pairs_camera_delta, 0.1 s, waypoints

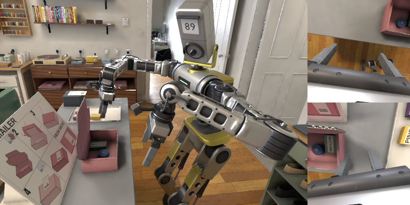R -264 56 989, -25 93 27, -41 -35 84, 45. L -25 150 620, -38 86 34, -8 -40 91, 110. Base. Camera 574, 4 -92 -40

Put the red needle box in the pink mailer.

R: position x=-27 y=-27 z=+62 rotation rx=-0.8 ry=-9.3 rz=-2.4 | L: position x=+0 y=+0 z=+0 rotation rx=+0.4 ry=-0.3 rz=-0.6 | base forward=+0 left=+0 turn_left=+0.0
